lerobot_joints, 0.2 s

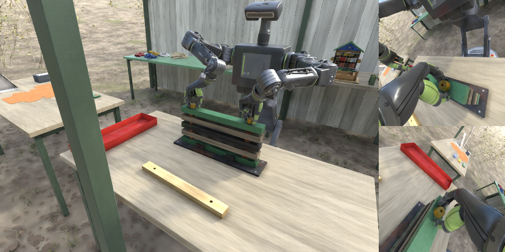R joints 112 15 -116 85 93 -104 146, 510 -144 1015, -1 -1 -100, 11 -99 1, 37, tips 15 21 124, 24 72 125, 6 72 125, -10 40 66, -21 39 59. L joints 93 29 -92 59 130 -98 -99, 512 155 1014, 0 -2 -100, 68 73 -1, 35, tips 15 -22 124, 24 -72 125, 6 -72 125, -10 -41 66, -22 -39 60. Torso joints 427. Base. Camera 1331 424 1399, -72 -52 -45, -59 81 0
{"right_j1.pos": 111.5, "right_j2.pos": 14.6, "right_j3.pos": -116.2, "right_j4.pos": 85.3, "right_j5.pos": 93.2, "right_j6.pos": -104.2, "right_j7.pos": 146.2, "right_grip.pos": 38, "right_thumb_x.pos": 15.3, "right_thumb_y.pos": 20.8, "right_thumb_z.pos": 123.9, "right_index_x.pos": 24.0, "right_index_y.pos": 72.3, "right_index_z.pos": 125.3, "right_middle_x.pos": 6.1, "right_middle_y.pos": 72.4, "right_middle_z.pos": 124.8, "right_ring_x.pos": -9.6, "right_ring_y.pos": 39.9, "right_ring_z.pos": 66.2, "right_little_x.pos": -21.0, "right_little_y.pos": 39.4, "right_little_z.pos": 59.3, "left_j1.pos": 93.5, "left_j2.pos": 28.9, "left_j3.pos": -91.7, "left_j4.pos": 59.2, "left_j5.pos": 129.8, "left_j6.pos": -98.2, "left_j7.pos": -99.4, "left_grip.pos": 37, "left_thumb_x.pos": 15.3, "left_thumb_y.pos": -21.6, "left_thumb_z.pos": 124.2, "left_index_x.pos": 23.8, "left_index_y.pos": -72.0, "left_index_z.pos": 125.1, "left_middle_x.pos": 6.5, "left_middle_y.pos": -72.1, "left_middle_z.pos": 125.1, "left_ring_x.pos": -10.2, "left_ring_y.pos": -40.7, "left_ring_z.pos": 66.2, "left_little_x.pos": -21.7, "left_little_y.pos": -38.7, "left_little_z.pos": 59.6, "t1.pos": 426.8, "forward.pos": 0.0, "left.pos": 0.0, "turn_left.pos": 0.0}

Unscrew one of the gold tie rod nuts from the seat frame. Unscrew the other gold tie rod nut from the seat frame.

{"right_j1.pos": 111.7, "right_j2.pos": 12.4, "right_j3.pos": -117.8, "right_j4.pos": 80.6, "right_j5.pos": 98.3, "right_j6.pos": -105.8, "right_j7.pos": 151.0, "right_grip.pos": 29, "right_thumb_x.pos": 15.3, "right_thumb_y.pos": 30.8, "right_thumb_z.pos": 123.9, "right_index_x.pos": 24.0, "right_index_y.pos": 67.3, "right_index_z.pos": 125.3, "right_middle_x.pos": 6.1, "right_middle_y.pos": 68.4, "right_middle_z.pos": 124.8, "right_ring_x.pos": -9.7, "right_ring_y.pos": 39.8, "right_ring_z.pos": 66.2, "right_little_x.pos": -21.5, "right_little_y.pos": 39.4, "right_little_z.pos": 58.6, "left_j1.pos": 93.9, "left_j2.pos": 25.1, "left_j3.pos": -92.3, "left_j4.pos": 54.9, "left_j5.pos": 128.3, "left_j6.pos": -104.2, "left_j7.pos": -107.0, "left_grip.pos": 31, "left_thumb_x.pos": 15.3, "left_thumb_y.pos": -26.6, "left_thumb_z.pos": 124.2, "left_index_x.pos": 23.7, "left_index_y.pos": -68.0, "left_index_z.pos": 125.1, "left_middle_x.pos": 6.5, "left_middle_y.pos": -67.1, "left_middle_z.pos": 125.1, "left_ring_x.pos": -10.2, "left_ring_y.pos": -40.7, "left_ring_z.pos": 66.3, "left_little_x.pos": -21.4, "left_little_y.pos": -38.8, "left_little_z.pos": 59.6, "t1.pos": 425.8, "forward.pos": -0.1, "left.pos": 0.0, "turn_left.pos": 0.0}
